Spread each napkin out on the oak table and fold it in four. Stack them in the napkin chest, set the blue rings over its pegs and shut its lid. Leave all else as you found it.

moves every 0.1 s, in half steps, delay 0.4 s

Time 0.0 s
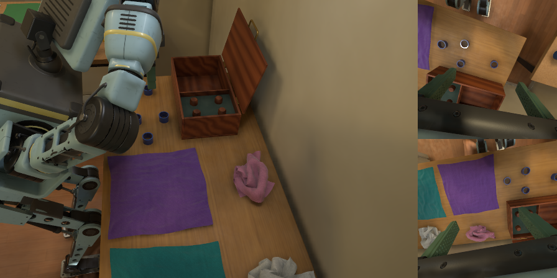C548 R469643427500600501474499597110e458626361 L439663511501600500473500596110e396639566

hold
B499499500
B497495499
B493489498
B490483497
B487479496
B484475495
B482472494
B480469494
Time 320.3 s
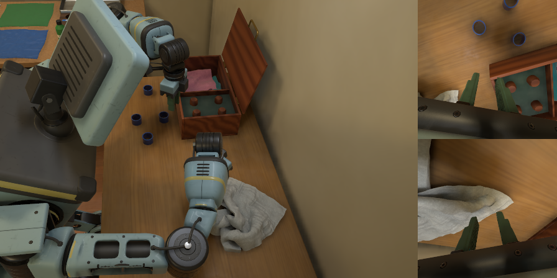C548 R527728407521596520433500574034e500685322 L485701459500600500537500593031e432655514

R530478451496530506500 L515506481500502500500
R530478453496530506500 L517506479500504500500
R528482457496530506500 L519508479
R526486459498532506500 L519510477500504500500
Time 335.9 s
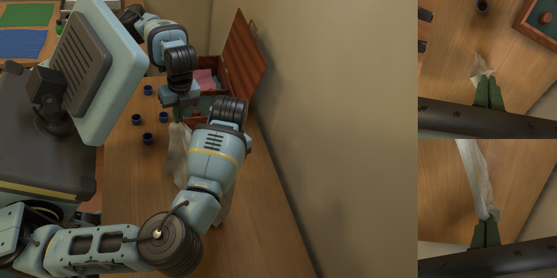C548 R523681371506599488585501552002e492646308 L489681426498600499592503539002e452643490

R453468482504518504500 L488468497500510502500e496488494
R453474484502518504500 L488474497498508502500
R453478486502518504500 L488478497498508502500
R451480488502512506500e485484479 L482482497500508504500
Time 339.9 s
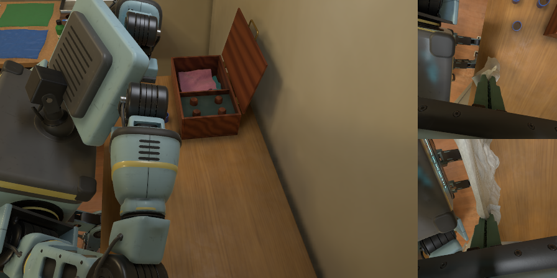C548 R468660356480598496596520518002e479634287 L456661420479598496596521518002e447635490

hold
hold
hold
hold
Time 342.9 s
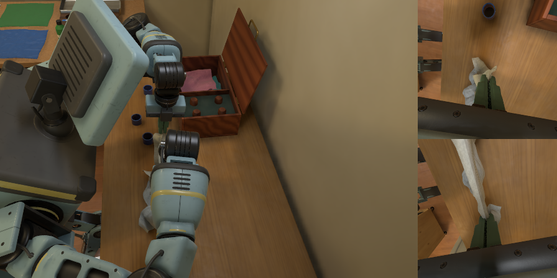C548 R492697360491600496598509517002e489652287 L480697424490599498598510518002e455654495

R538536506500500494500 L538536508500500496500
R538538506500500494500e506510510 L538536506500500496500e508514496
R538536508500500496500 L538536506500500494500e508514494
R538534508500500496500 L538536508e508514494
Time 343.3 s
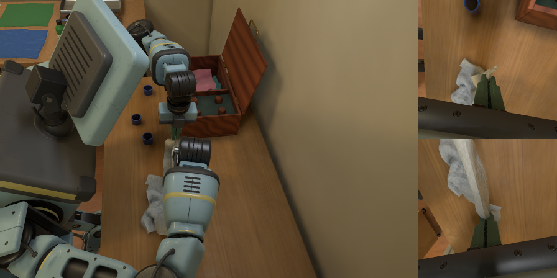C548 R503706362495600495598506518002e491657290 L491706426494600499598506518002e457659494

R538536508498500494500 L538536508502500496500
R540538508 L540536508502500496500
R540536508500500496500 L540536508500500494500
R538536508500500494500 L540538508
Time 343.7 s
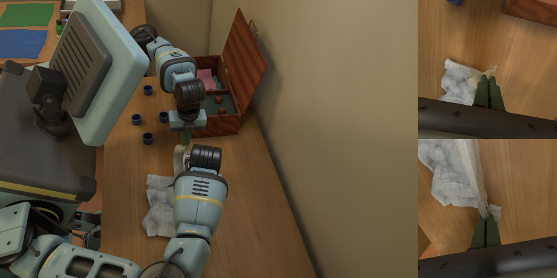C548 R510713364498600495598503517002e493660292 L498713428497600499598503518002e459662493

R538536508 L538536506500500496500
R540534508500500496500 L538536506500500494500
R540534506500500494500 L540534508
R540534508 L540534508502500496500
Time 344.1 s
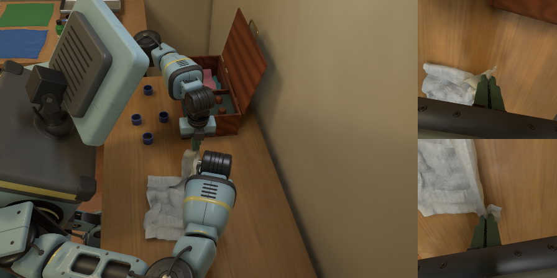C548 R519722365502600494598500517002e495664296 L507722429500600500598500518002e461667491

R540534508498500496500 L540534508502500496500
R540534508498500496500 L542534508500500496500e511512484
R540532508500500496500 L540532506500500496500
R538530506500500496500 L538530506500500496500
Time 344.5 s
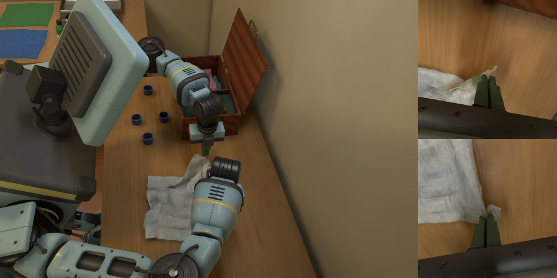C548 R528729367504600494598497517002e497668299 L516729431503600501598497518002e464672488

R532528507500500496500 L534528506500500496500
R526522505 L528520505
R520514505500500498500 L520516505
R512508503 L510508502
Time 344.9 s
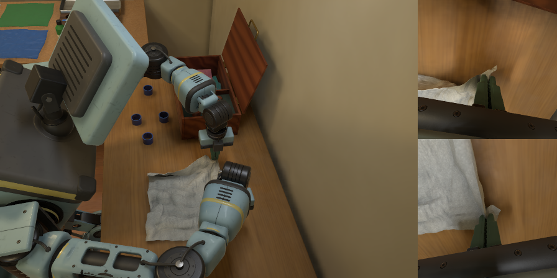C548 R536737368507600493598494517002e498673304 L524737432505600501598495518002e466675485

L502502500500500498500
hold
hold
hold
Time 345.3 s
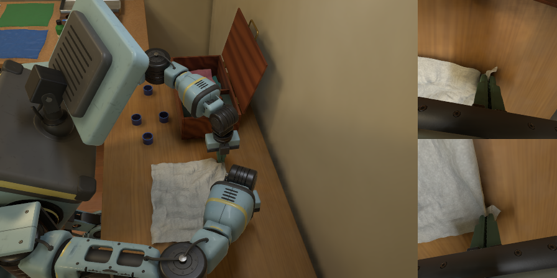C548 R541740369508599493598493517002e499675307 L529740433506600501598494518002e468677482

R500500500500500500526 L502498500500500500526
hold
L500500500
hold
hold
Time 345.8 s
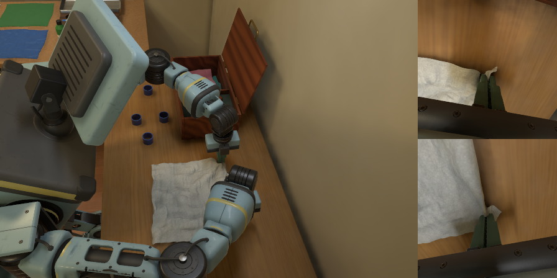C548 R541740369508599493598493517002e499675307 L529740433507600501598493518002e468677483

R508504500 L508506502
R516510501 L516510507
R526514503 L526512511
R532510505 L531510515
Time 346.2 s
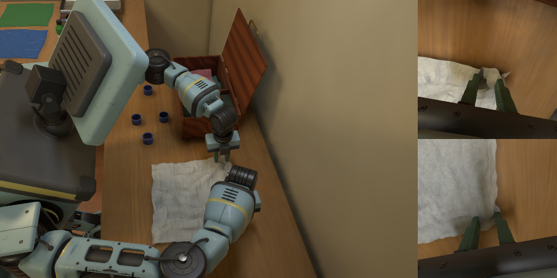C548 R541740369508599493598493517028e499675307 L529740433507600501598493518028e468677483

R534500504 L529502515
R530490503 L527490513
R518476503 L518476509
R508466502502500502500 L508464502500500502500
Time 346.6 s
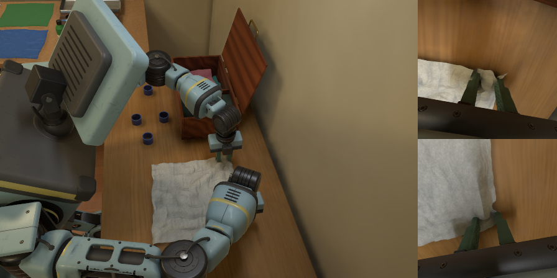C548 R546742370508599493598493517028e500677311 L534743436507600501598493518028e469679480

R502460500504500504500 L500460500500500504500e502474494
R496462500504498504500 L496462498500500504500
R492462500504500506500 L492462498500500504500
R488462499506500506500e498476492 L488460497500500504500
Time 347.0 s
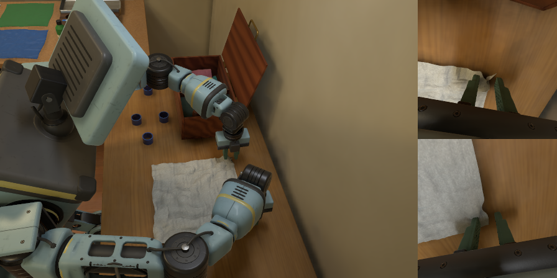C548 R551739370508599493598493517028e500675314 L538739438506600501598494518028e470678478

R484464497506500504500 L484464497500500504500
R480468495504500504500 L482468493500500504500
R482474495502500504500 L482476493500500504500
R484482497502500504500 L486482495
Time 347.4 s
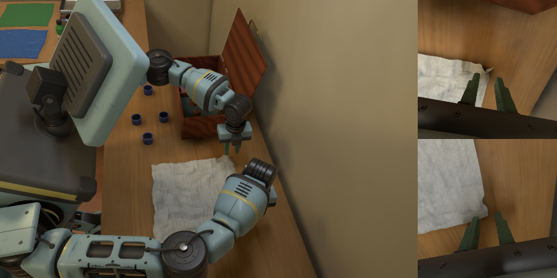C548 R549730370504600497598497517028e499671312 L537730437503600501598497518028e470673478

R492490498 L492490498
hold
hold
L500500500
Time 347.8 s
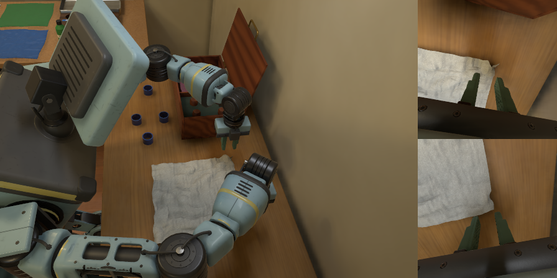C548 R545723369501600500598499518028e499668309 L533723436500600500598499518028e469670479

R498504500500500500509 L500504500500500502509
R496520500 L500520496
R496538498 L500536492
R496546498 L500544492
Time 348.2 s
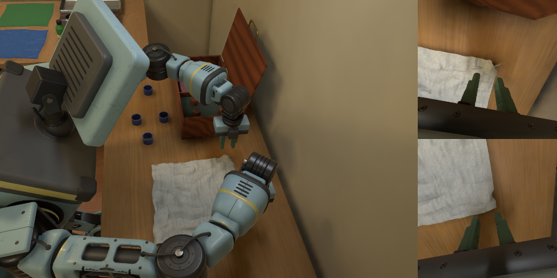C548 R545723369500600500598500518028e499668308 L532723436500600500598500518028e469670479

R494544498 L500546492
R492544500 L498546492e502514496
R494542498500502500500 L498542492500502498500e502516498
R498526498 L500524494e500512500
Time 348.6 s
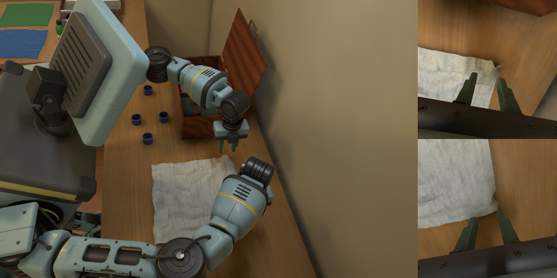C548 R544731369500600500598500518037e499672307 L533731434499600500598500518037e470673478

Le500504500
hold
hold
R500512500 L500514502
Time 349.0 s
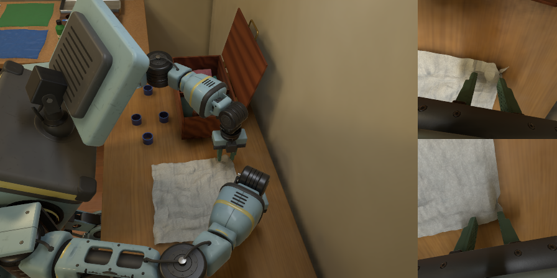C548 R543738369500600500599500517037e499676307 L532738433500600500599500517037e470677477

R500526500 L500528502
R500534500 L500534500
R500530500 L500528498
R498518500 L500518500
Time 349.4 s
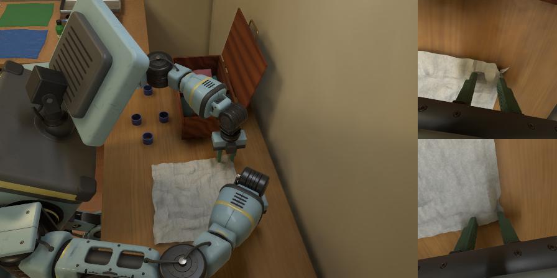C548 R543739369500600500599500517037e499676307 L532739433500600500599499517037e470677477

hold
hold
hold
R500504500500500500496 L500504500500500502496
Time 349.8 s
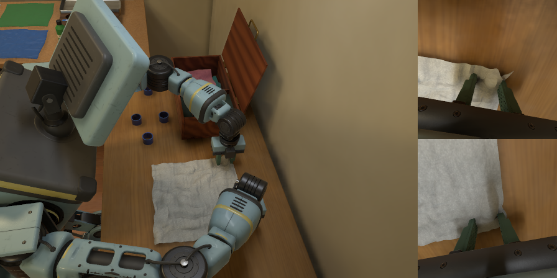C548 R543744369501600500599499517037e499679307 L532744433501600500599499517037e470681477

hold
R500504500500500500496 L500504500500500502496
hold
R500504500500500502496 L498506500500500500496
hold
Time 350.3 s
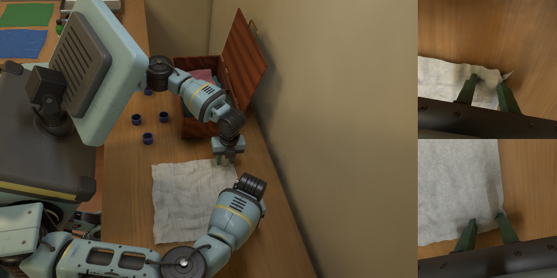C548 R543744369501600500599499517033e499679307 L533744433500600500599500517033e470681477

R500504500500500500496 L498504500500500502496
hold
R500504500500500500496 L500506500500500500496
hold
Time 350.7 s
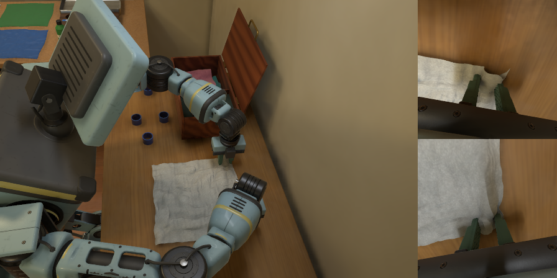C548 R543744369500600500599500517025e499679307 L532744433501600500599499517026e470681477

R500504500500500500496 L500504500500500502496
hold
R500504500500500502496 L500504500500500500496
hold
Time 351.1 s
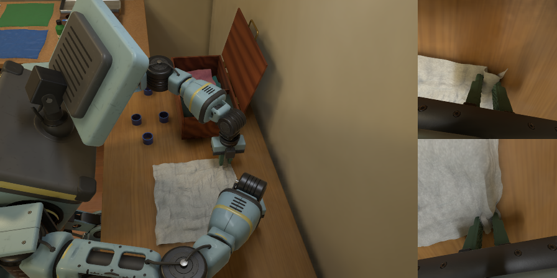C548 R543744369501600500599499517018e499679307 L532744433501600500599499517018e470681477

R500504500500500500497 L498504500500500502497
hold
R502504498500500500497 L500506500500502500497
hold
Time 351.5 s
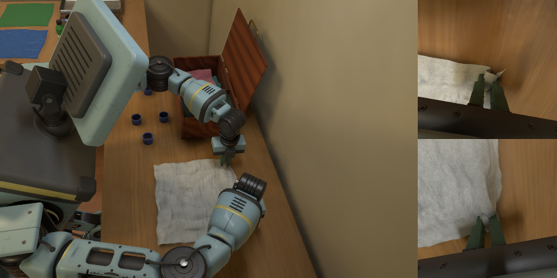C548 R543744369500600500599500517011e499679307 L533744433501600500599499517011e470681477

R500504500
hold
hold
hold
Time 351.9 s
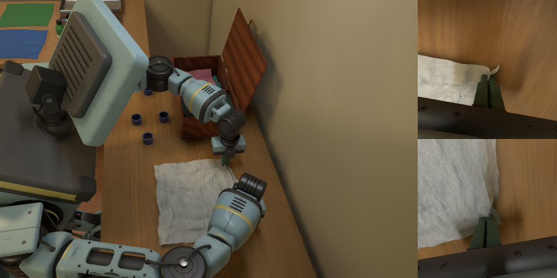C548 R543744369501600500599499517002e499679307 L532744433500600500599499517002e470681477

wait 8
R496494498 L496494500
R490482498500500500500 L490482498500500500500
R486468495500500496500 L484468497500500498500
R480462495 L480462495500500496500e489472520
R474462495500500496500 L474462495500500496500
R470462493502500496500 L472464495500500496500
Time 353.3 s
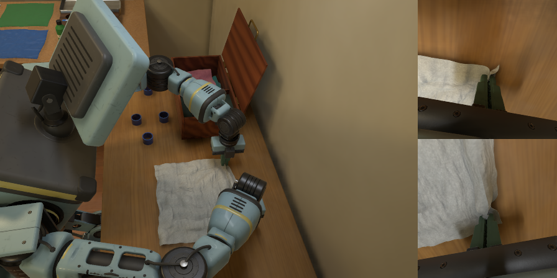C548 R542743368501600500599499517002e499678306 L532743433500600500599500516002e470680478

R468464491502500496500 L470464493500500496500
R468464491500500494500 L468464493502500494500
R466466492500502494500 L466466492502500494500
R466466492500502496500 L466466492500500496500
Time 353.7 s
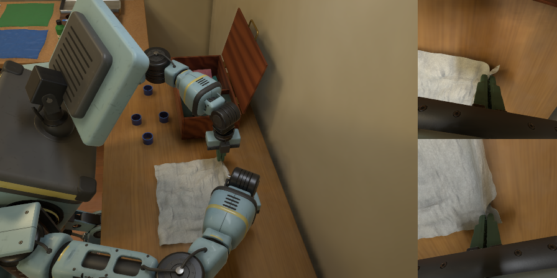C548 R536734367504600501598496517002e498673300 L526735431504600500599496516002e467674483

R464470490500500496500e489476475 L466468492500500496500e494490510
R462472490502500494500 L464472492502500494500e487476517
R460474490502500494500 L460476490500502494500e485472513
R458476490500500494500 L458476490500502494500
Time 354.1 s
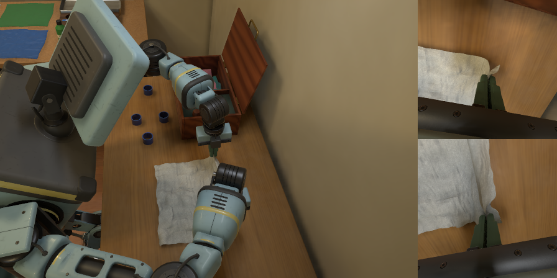C548 R529726365509600501598491516002e495669294 L519727430508600501598492516002e464670487

R458484490500500494500 L458484490502500494500
R456492490502500492500 L458492492502500492500
R455504488502502494500 L456504490500500494500
R457512488500502494500 L456512490500500494500
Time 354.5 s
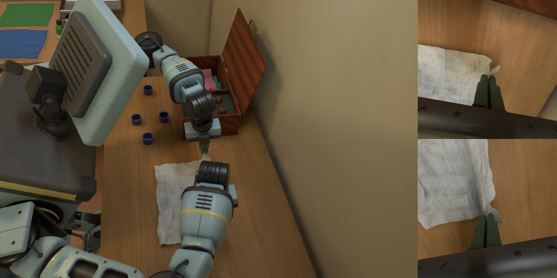C548 R519720363514599502598485516002e493665288 L509720427514599502598486515002e461665491

R456518490500500494500e493498486 L458516490502500494500
R456520490502500494500 L458520490502500494500
R458522490502500494500 L460524490500500494500
R462526490500500494500 L462526492500502494500
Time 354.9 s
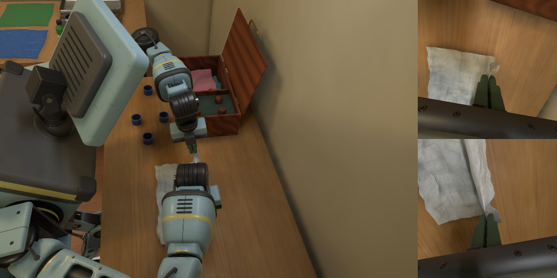C548 R509721361520598503597480515002e490664283 L499721425520598503597480515002e459665494

R464530490500500494500 L464528492502502494500e502504498
R464532492500500496500 L466532492502500494500e504506498
R466534492502500496500 L468534493500500496500e506512496
R470536493502500496500 L470536493500500496500
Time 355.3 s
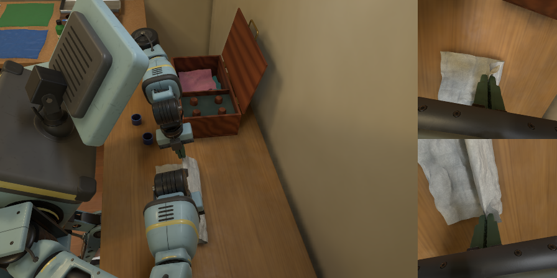C548 R501726359524597504596475515002e489665281 L492726423524597504596476515002e458667495

R474536493500500496500 L474536495500500496500
R478532495500500496500 L478534495500500496500
R484528495500500496500 L484528497
R488520497e504504504 L488520497
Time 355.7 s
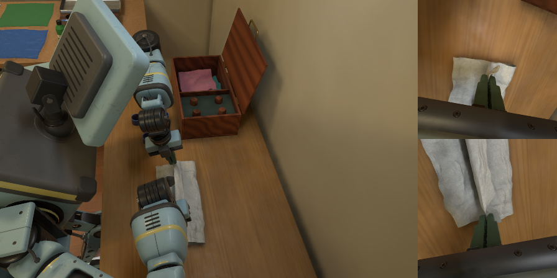C548 R494734357528596505595472514002e489670280 L485734422528596505595472514002e459669494

R494512500e502500504 L494510498502500498500
R498502500 L498502500
L502500500500500500500
hold
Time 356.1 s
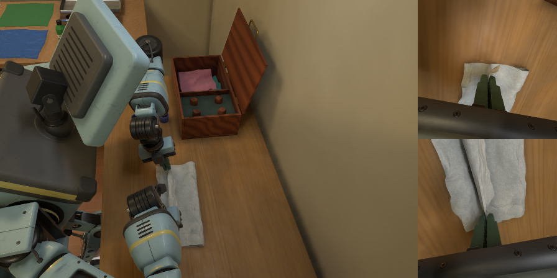C548 R490740356531595505594469514002e490673280 L481740421530595505594470514002e460673494

hold
hold
hold
R500500500500500500540 L500500500500500500540
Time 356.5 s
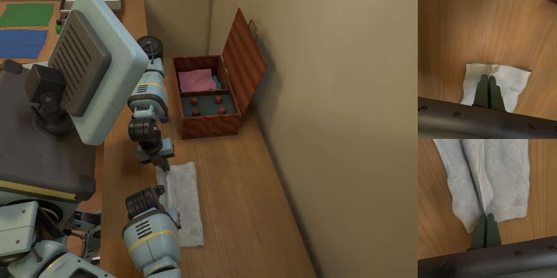C548 R490740356530595505594469514002e490673280 L481740421530595505594469514002e461673493

R500500500500500500540 L500500500500500500540
R500500500500500500531 L500500500500500500537
hold
hold
hold
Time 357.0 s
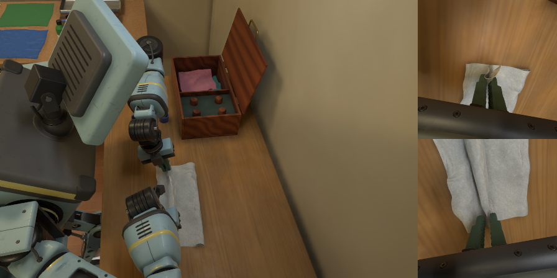C548 R490740356530595505594469514026e490673280 L481740421530595505594469514020e461673493

R500502500500500504500 L500500500500500504500
R500502500498500510500 L500502500498500510500
R500500500497502516500 L500502500497500518500
R498500500495500524500 L498500500495500524500
